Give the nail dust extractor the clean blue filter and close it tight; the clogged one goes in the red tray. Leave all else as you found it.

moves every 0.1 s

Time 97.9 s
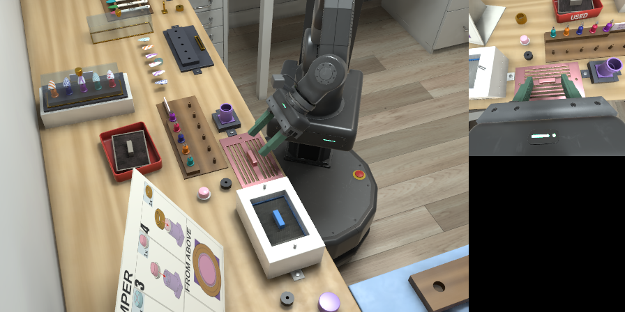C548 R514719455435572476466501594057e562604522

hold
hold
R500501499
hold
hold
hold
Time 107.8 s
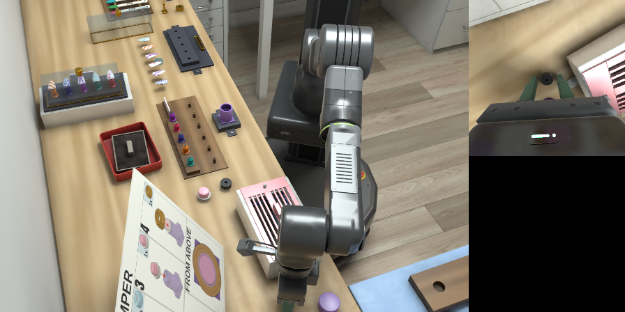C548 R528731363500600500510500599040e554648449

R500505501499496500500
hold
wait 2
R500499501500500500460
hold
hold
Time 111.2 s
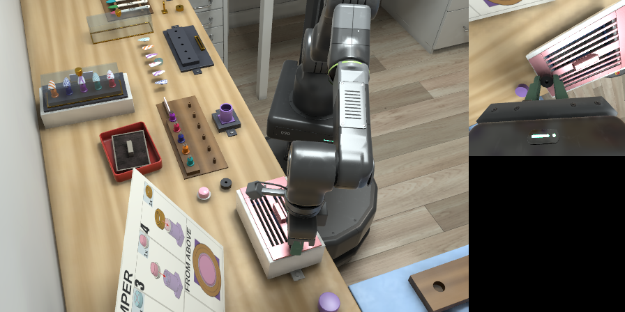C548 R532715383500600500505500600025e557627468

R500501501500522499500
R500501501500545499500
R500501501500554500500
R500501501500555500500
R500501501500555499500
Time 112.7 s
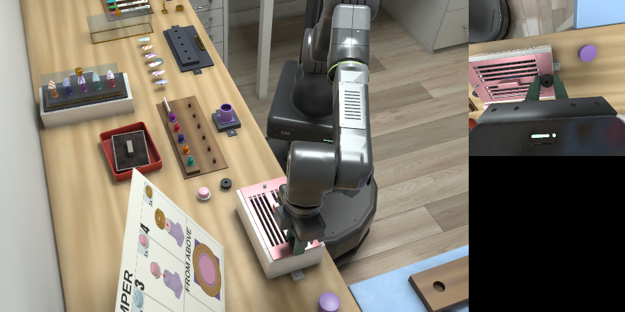C548 R532715383500600500521500402025e557627468

R501501501499555499500
R501501501499555499500
R501501501500555499500
R501501500500555499500
R501501500499554499500
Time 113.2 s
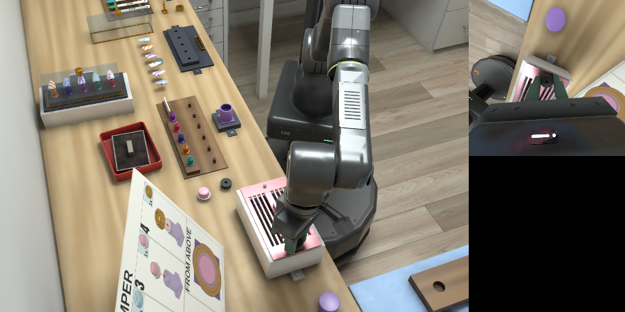C548 R532715383500600500428500431025e557627468

R501501500499554499500
R501501500500552499510
R501501500500534500508
R500501500499515500500
R500501500499506500500
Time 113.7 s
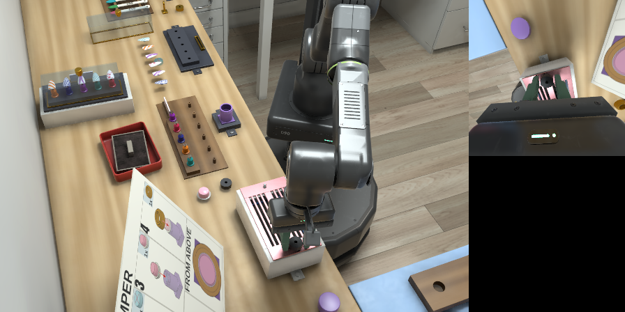C548 R532715383500600500401500485033e557627468

R500500501500501500500
R501499501500480500500
R500499501500458500500
R500499501500448500500
R500499501500446500500
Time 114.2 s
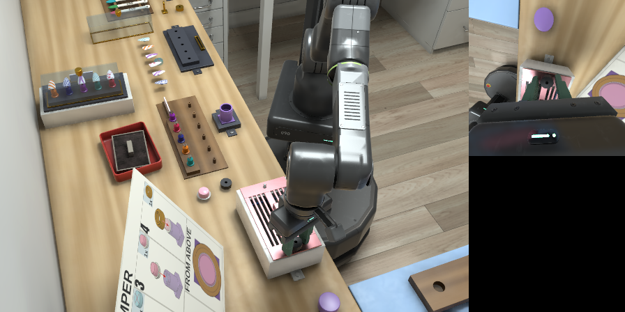C548 R532715383500600500427500432033e557627468

R500499501500446500500
R500499501500446500500
R500499501499446500500
R500499501499446500500
R500499501500447501500
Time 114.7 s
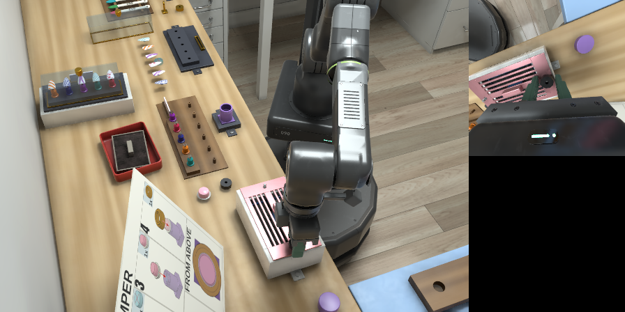C548 R532715383501600499519499402033e557627468

R500499501500447501500
R500499501500446500500
R500499501500446500500
R500499501500446500500
R500499501500446501500
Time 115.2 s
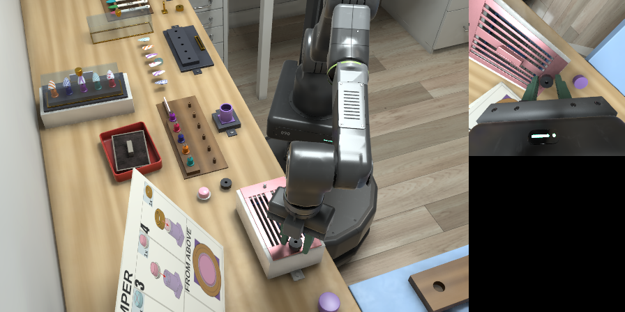C548 R532715383501600500593499464033e557627468

R500499501500446501500
R500499501500446500500
R500499501500446500500
R500500501500446500500
R500499501500446500500
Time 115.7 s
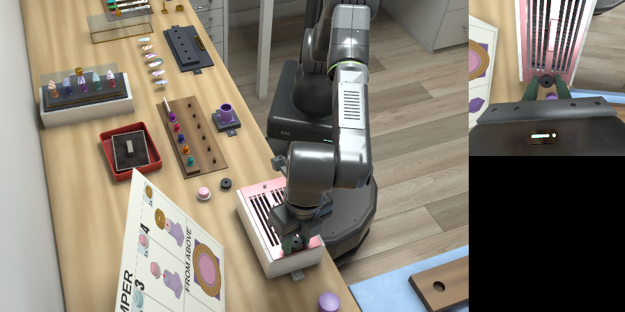C548 R532715383501600500580499560033e557627468

R500499500500446500500
R500499500499446501500
R500500501499446501500
R500499502500446500500
R500499501500447500500
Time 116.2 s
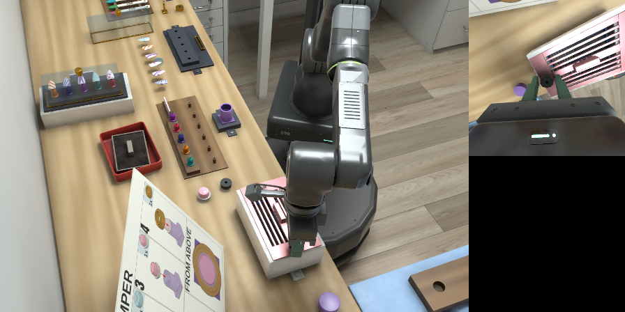C548 R532715383501600500491500600033e557627468

R500499500500447500500
R500499501500450500478
R500499501499470500500
hold
R500499501500500500500
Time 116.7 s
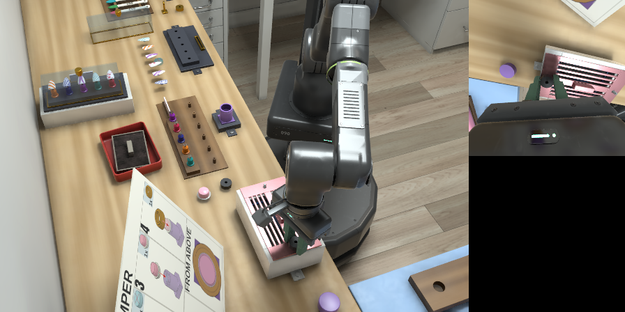C548 R532715383501600500439501580025e557627468

hold
hold
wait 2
R500499501500523500500
R500499501500545500500
R500499501500552500500
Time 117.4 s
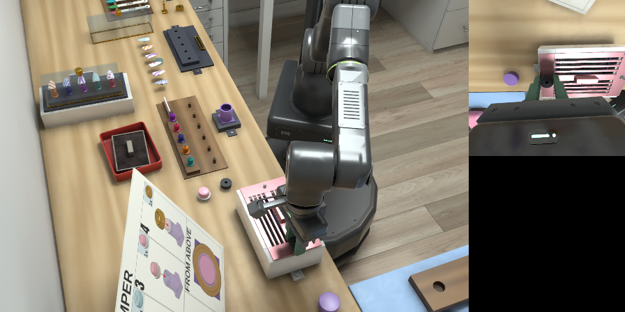C548 R532715383501600500469501595025e557627468

R501499501500552500500
R501499501500553500500
R501499501500553499500
R500499501500553499500
R500499501500553499500
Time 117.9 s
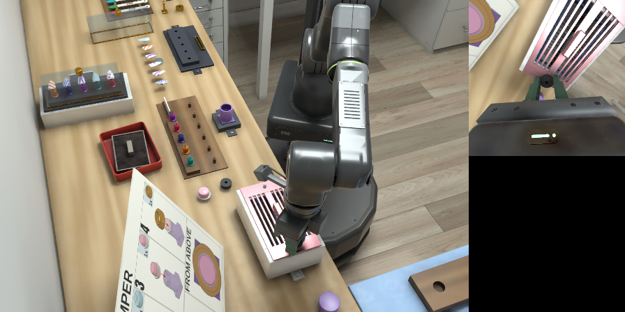C548 R532715383500600499562500578025e557627468

R500499501500553499500
R501499500500553499500
R501499500500553499500
R501500500500553499500
R500500500500553499500
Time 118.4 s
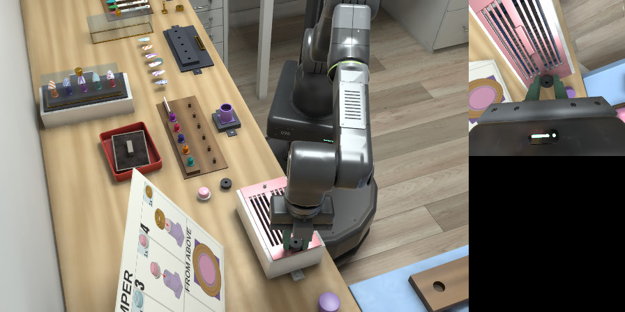C548 R532715383500600500600500490025e557627468

R500500500500553499500
R500500500500553499500
R500500500499553499500
R500500500499554499500
R500500500499554499500
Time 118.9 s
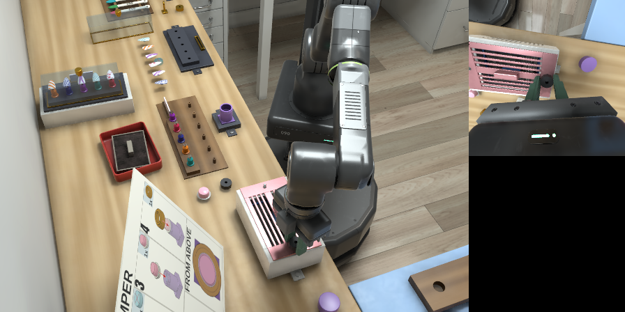C548 R532715383500600500546500411025e557627468

R500500501499553499500
R500500501499553499500
R500500501499553499500
R500500501499553500500
R500500501499553500500
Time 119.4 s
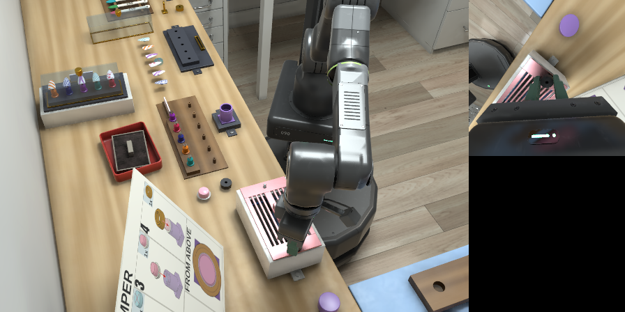C548 R532715383500600500450500413025e557627468

R500500501499553500500
R500500501500553500500
R500500501500549500510
R500500501500532500509
R500500501500515500500
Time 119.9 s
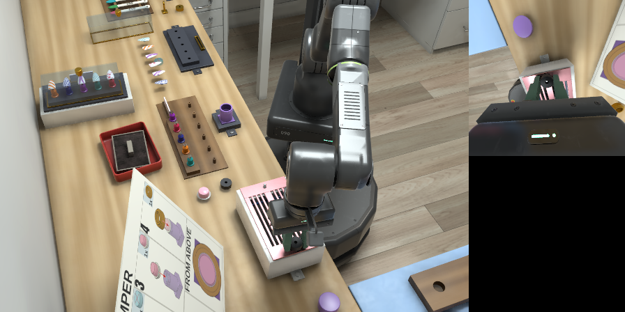C548 R532715383500600500402500482025e557627468

R500500501500506500500
R500499501499500500500
R500499501499479500500
R500498501500458500500
R500499500500448500500
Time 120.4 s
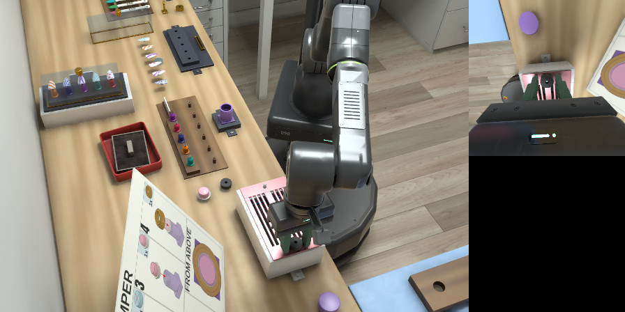C548 R532715383500600500410500457034e557627468

R500499500500446500500
R500499501500446500500
R500499501500446501500
R500500501500446501500
R501499501500446500500
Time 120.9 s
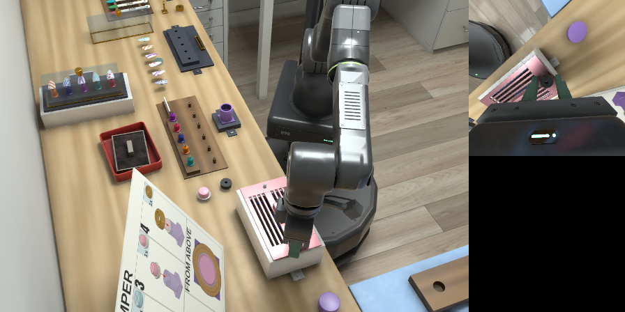C548 R532715383500600500489500401034e557627468

R500499501500446500500
R500499501500446500500
R500500501500446500500
R500499501500446500500
R500499501500447500500
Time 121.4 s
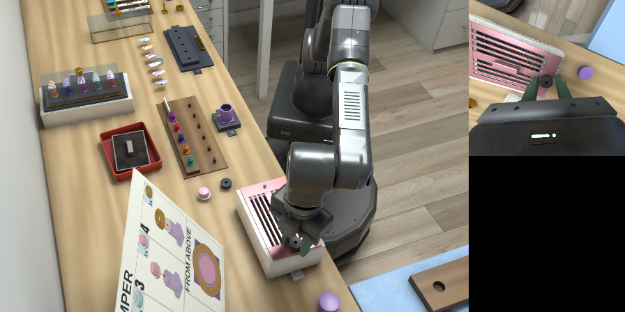C548 R532715383500600500578500438034e557627468

R500499501500447500500
R500500501500446500500
R500499501499446500500
R500499501499446500500
R500499501500446501500
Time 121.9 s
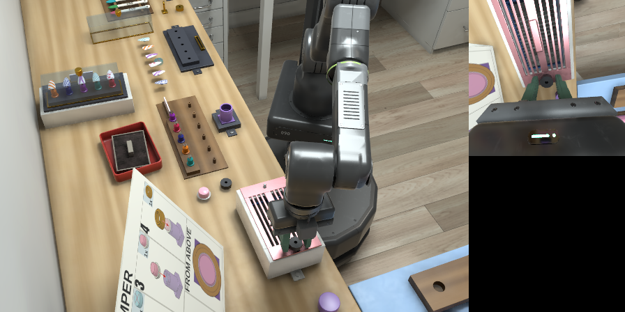C548 R532715383501600499594499533034e557627468

R500499501500446501500
R500499501500446500500
R500499501500446500500
R500500500499446500500
R500500501499446500500
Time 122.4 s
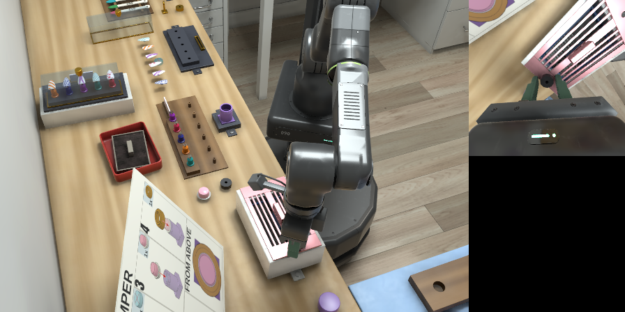C548 R532715383501600500521500598034e557627468

R500499501500446501500
R500499501500446501500
R500499501500450500478
R500499501500471500500
hold
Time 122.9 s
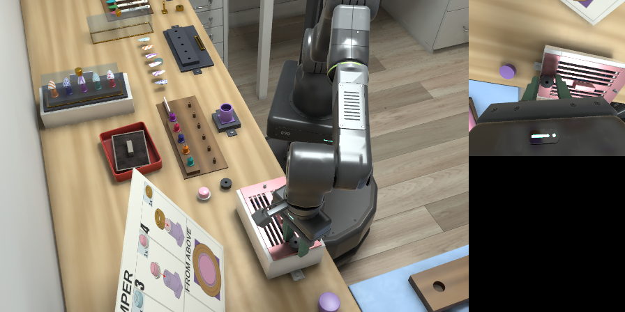C548 R532715383500600500440500580034e557627468

hold
R500499501499501500500
hold
hold
hold
hold
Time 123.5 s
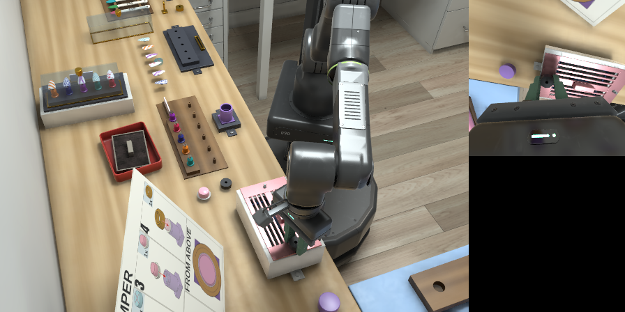C548 R532715383500600500440500580025e557627468

R500500501500522499500
R500500501500544499500
R500500501500553499500
R500500501500553500500
R500500501500553500500
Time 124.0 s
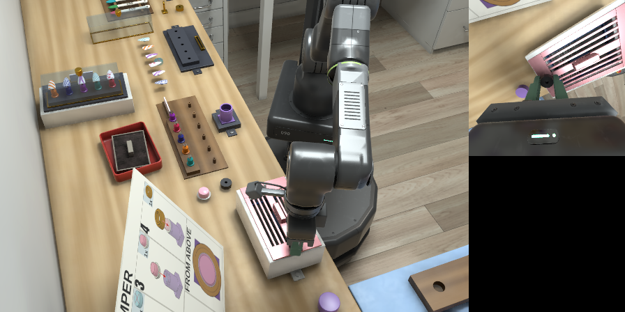C548 R532715383500600500518500598025e557627468

R500500501500553499500
R500500501500553499500
R500500501500553500500
R500500501500553500500
R500500501500553500500
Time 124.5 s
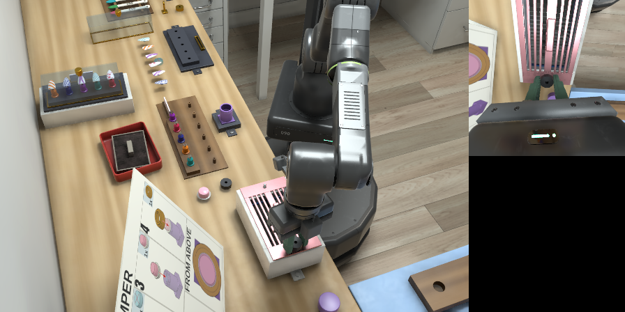C548 R532715383500600500592500539025e557627468

R500500501500553500500
R500500501500553499500
R500500501500553499500
R500500501500553499500
R500500501500553499500
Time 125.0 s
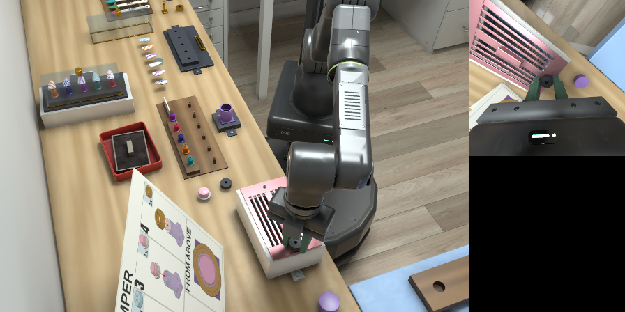C548 R532715383500600500583500444025e557627468

R501500501500553499500
R501500501500553499500
R501500501499553499500
R500500501499553499500
R500500501500553499500
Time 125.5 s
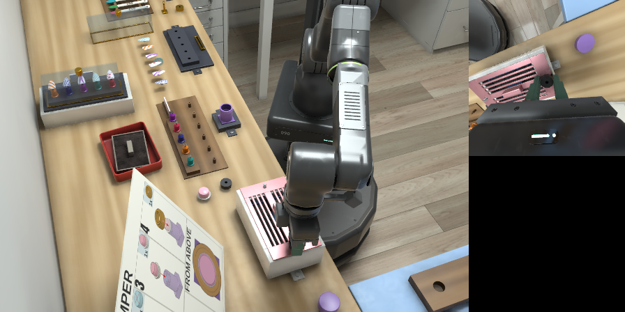C548 R532716383500600500498500400025e557627468

R500500501500553499500
R500500501499553500500
R500500501500553500500
R501500501500553500500
R501500500499553500500
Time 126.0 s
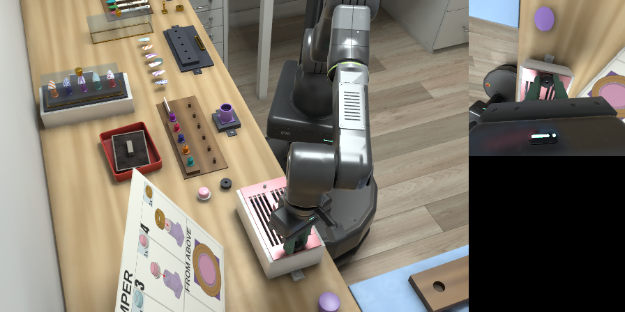C548 R532716383500600500415500447025e557627468

R500500500499550500510
R500500500500533500509
R500500501500514500500
R500500500499505500500
R500500500499500500500
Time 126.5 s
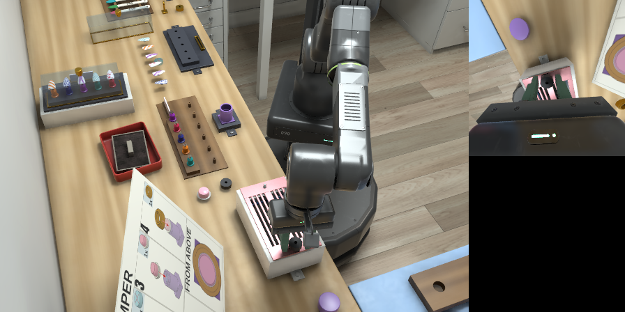C548 R532716383500600500401500486034e557628468

R500499501500480500500
R500498502500458500500
R500499501500448500500
R500499501500446500500
R500499501500446500500
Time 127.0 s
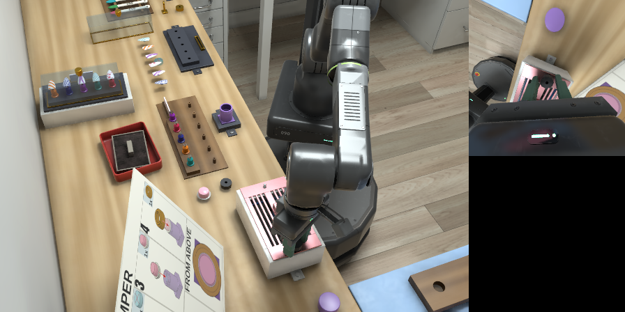C548 R532716383500600500442500419034e557627468

R500499501500446500500
R500499501500446500500
R500499501500446500500
R500499501499446500500
R500499501499446500500
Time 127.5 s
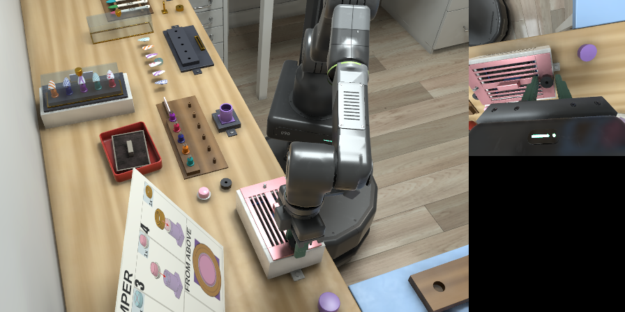C548 R532716383501600499538499408034e557627468

R500499501500446500500
R500499500500446501500
R500499500500447501500
R500499501500447500500
R500500501500446500500
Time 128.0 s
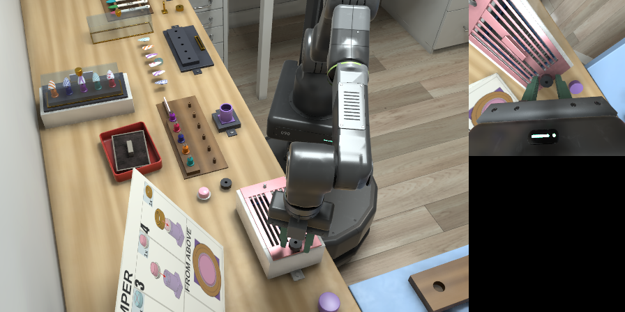C548 R532715383501600500599499483034e557627468

R500500501500446500500
R501499501500446501500
R500499501500446501500
R500499501500446500500
R500499501500446500500
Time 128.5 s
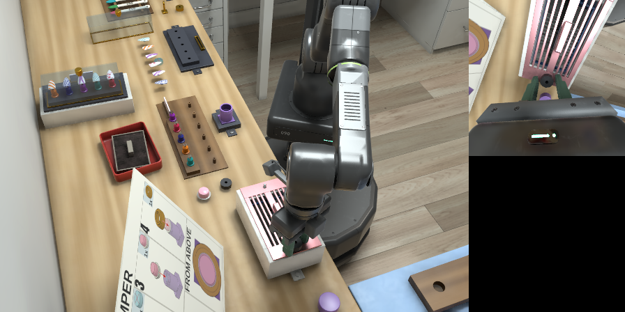C548 R532716383501600500566500575034e557628468

R500499501499446500500
R500499501499446500500
R500499501500446500500
R500499501500446501500
R500499501500446501500
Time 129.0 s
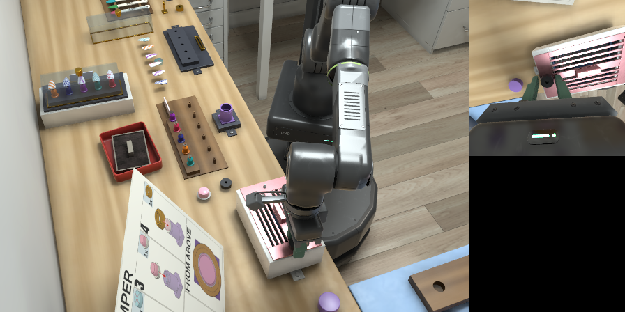C548 R532715383500600500471500596034e557627468

R500499501500450500478
R500499501500471500500
hold
hold
hold
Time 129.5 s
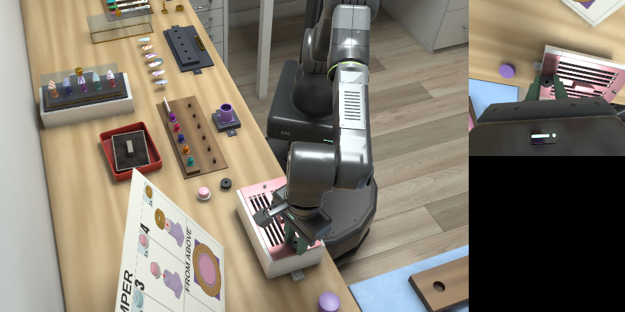C548 R532715383500600500440500580025e557627468

hold
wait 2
R500500500499523500500
R500500500499544500500
R500500500500552499500
R500500500499552499500
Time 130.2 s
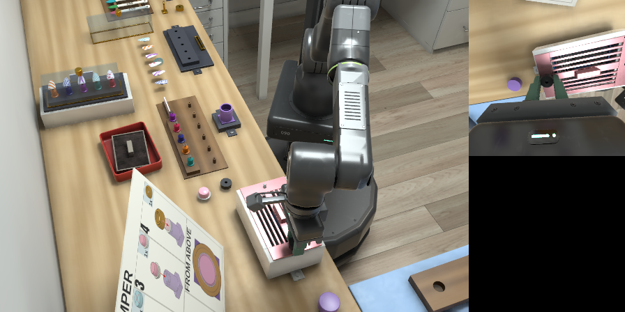C548 R532715383500600500487500599025e557628468

R500500501499552500500
R500500501499552500500
R500500501499552500500
R500500501500552500500
R500500501499552500500
